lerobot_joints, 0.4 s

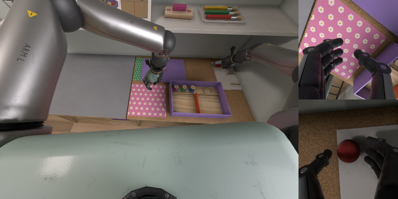R joints 84 58 -118 53 -28 10 -165, 692 -618 42, 53 -6 -84, -12 -99 0, 69, tips 0 -44 145, 23 42 147, 0 43 147, -23 42 147. L joints 107 -5 -116 93 -69 11 -61, 480 -47 123, 10 12 -99, 39 -92 -7, 22, tips 0 21 145, 23 -19 146, 0 -19 146, -23 -19 146. Torso joints 746. Base. Head -4 64. Camera 117 -7 651, 44 -3 -90, -6 -100 0
{"right_j1.pos": 84.2, "right_j2.pos": 57.8, "right_j3.pos": -117.9, "right_j4.pos": 53.0, "right_j5.pos": -28.1, "right_j6.pos": 10.0, "right_j7.pos": -165.4, "right_grip.pos": 55, "right_thumb_x.pos": 0.0, "right_thumb_y.pos": -43.9, "right_thumb_z.pos": 145.4, "right_index_x.pos": 23.0, "right_index_y.pos": 42.2, "right_index_z.pos": 147.1, "right_middle_x.pos": 0.0, "right_middle_y.pos": 42.7, "right_middle_z.pos": 146.9, "right_ring_x.pos": -23.0, "right_ring_y.pos": 42.4, "right_ring_z.pos": 147.0, "left_j1.pos": 107.0, "left_j2.pos": -5.1, "left_j3.pos": -115.7, "left_j4.pos": 93.3, "left_j5.pos": -69.3, "left_j6.pos": 10.6, "left_j7.pos": -60.7, "left_grip.pos": 17, "left_thumb_x.pos": 0.0, "left_thumb_y.pos": 21.0, "left_thumb_z.pos": 145.1, "left_index_x.pos": 23.0, "left_index_y.pos": -19.2, "left_index_z.pos": 146.2, "left_middle_x.pos": 0.0, "left_middle_y.pos": -18.6, "left_middle_z.pos": 146.3, "left_ring_x.pos": -23.0, "left_ring_y.pos": -18.6, "left_ring_z.pos": 146.3, "t1.pos": 746.1, "forward.pos": 0.0, "left.pos": 0.0, "turn_left.pos": 0.0, "pan.pos": -3.7, "tilt.pos": 63.9}

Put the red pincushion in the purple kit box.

{"right_j1.pos": 83.8, "right_j2.pos": 57.0, "right_j3.pos": -117.9, "right_j4.pos": 51.5, "right_j5.pos": -27.9, "right_j6.pos": 10.7, "right_j7.pos": -165.3, "right_grip.pos": 35, "right_thumb_x.pos": 0.0, "right_thumb_y.pos": -30.0, "right_thumb_z.pos": 145.4, "right_index_x.pos": 23.0, "right_index_y.pos": 28.8, "right_index_z.pos": 147.1, "right_middle_x.pos": 0.0, "right_middle_y.pos": 29.3, "right_middle_z.pos": 146.9, "right_ring_x.pos": -23.0, "right_ring_y.pos": 29.0, "right_ring_z.pos": 147.0, "left_j1.pos": 107.0, "left_j2.pos": -5.1, "left_j3.pos": -115.6, "left_j4.pos": 93.3, "left_j5.pos": -69.3, "left_j6.pos": 10.6, "left_j7.pos": -60.7, "left_grip.pos": 17, "left_thumb_x.pos": 0.0, "left_thumb_y.pos": 20.9, "left_thumb_z.pos": 145.0, "left_index_x.pos": 23.0, "left_index_y.pos": -18.4, "left_index_z.pos": 146.1, "left_middle_x.pos": 0.0, "left_middle_y.pos": -18.7, "left_middle_z.pos": 146.2, "left_ring_x.pos": -23.0, "left_ring_y.pos": -18.0, "left_ring_z.pos": 146.3, "t1.pos": 746.1, "forward.pos": 0.1, "left.pos": 0.0, "turn_left.pos": 0.0, "pan.pos": -3.7, "tilt.pos": 63.9}
